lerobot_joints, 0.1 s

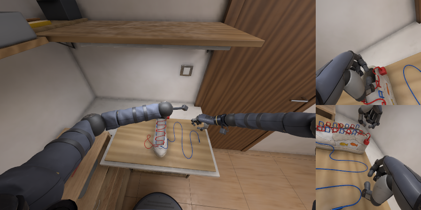R joints 90 45 -139 78 20 30 68, 558 -218 947, 2 30 -95, 53 81 27, 5, tips 18 32 107, 18 62 108, 7 43 74, -10 40 66, -22 39 60. L joints 63 15 -80 91 22 -84 84, 591 -5 1018, 9 -3 -100, -98 -16 -9, 5, tips 17 -33 106, 18 -61 107, 6 -44 74, -10 -42 65, -21 -39 59. Torso joints 844. Base. Camera 132 6 1559, 71 6 -70, 8 -100 0
{"right_j1.pos": 89.6, "right_j2.pos": 44.8, "right_j3.pos": -138.5, "right_j4.pos": 77.6, "right_j5.pos": 19.8, "right_j6.pos": 29.9, "right_j7.pos": 67.8, "right_grip.pos": 6, "right_thumb_x.pos": 17.9, "right_thumb_y.pos": 32.1, "right_thumb_z.pos": 106.8, "right_index_x.pos": 18.3, "right_index_y.pos": 61.8, "right_index_z.pos": 108.3, "right_middle_x.pos": 6.5, "right_middle_y.pos": 43.2, "right_middle_z.pos": 74.0, "right_ring_x.pos": -10.0, "right_ring_y.pos": 40.4, "right_ring_z.pos": 65.6, "right_little_x.pos": -21.5, "right_little_y.pos": 39.0, "right_little_z.pos": 59.5, "left_j1.pos": 62.5, "left_j2.pos": 14.8, "left_j3.pos": -80.0, "left_j4.pos": 90.5, "left_j5.pos": 22.1, "left_j6.pos": -84.5, "left_j7.pos": 83.9, "left_grip.pos": 5, "left_thumb_x.pos": 17.2, "left_thumb_y.pos": -32.6, "left_thumb_z.pos": 106.2, "left_index_x.pos": 18.4, "left_index_y.pos": -61.4, "left_index_z.pos": 107.4, "left_middle_x.pos": 5.8, "left_middle_y.pos": -43.8, "left_middle_z.pos": 73.7, "left_ring_x.pos": -9.7, "left_ring_y.pos": -41.5, "left_ring_z.pos": 64.7, "left_little_x.pos": -21.5, "left_little_y.pos": -39.0, "left_little_z.pos": 59.4, "t1.pos": 844.5, "forward.pos": 0.0, "left.pos": 0.0, "turn_left.pos": 0.0}

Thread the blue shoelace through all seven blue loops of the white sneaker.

{"right_j1.pos": 90.1, "right_j2.pos": 43.1, "right_j3.pos": -139.8, "right_j4.pos": 75.4, "right_j5.pos": 10.5, "right_j6.pos": 32.9, "right_j7.pos": 70.5, "right_grip.pos": 6, "right_thumb_x.pos": 17.9, "right_thumb_y.pos": 31.6, "right_thumb_z.pos": 107.0, "right_index_x.pos": 18.3, "right_index_y.pos": 61.8, "right_index_z.pos": 108.3, "right_middle_x.pos": 6.5, "right_middle_y.pos": 43.7, "right_middle_z.pos": 73.6, "right_ring_x.pos": -10.1, "right_ring_y.pos": 40.5, "right_ring_z.pos": 65.4, "right_little_x.pos": -21.1, "right_little_y.pos": 39.1, "right_little_z.pos": 59.4, "left_j1.pos": 59.6, "left_j2.pos": 22.9, "left_j3.pos": -76.3, "left_j4.pos": 100.3, "left_j5.pos": 23.8, "left_j6.pos": -79.7, "left_j7.pos": 86.7, "left_grip.pos": 5, "left_thumb_x.pos": 17.3, "left_thumb_y.pos": -32.8, "left_thumb_z.pos": 105.9, "left_index_x.pos": 18.4, "left_index_y.pos": -60.7, "left_index_z.pos": 107.3, "left_middle_x.pos": 5.8, "left_middle_y.pos": -43.9, "left_middle_z.pos": 73.6, "left_ring_x.pos": -9.7, "left_ring_y.pos": -40.5, "left_ring_z.pos": 65.6, "left_little_x.pos": -21.1, "left_little_y.pos": -38.9, "left_little_z.pos": 60.0, "t1.pos": 844.6, "forward.pos": 0.0, "left.pos": 0.0, "turn_left.pos": 0.0}
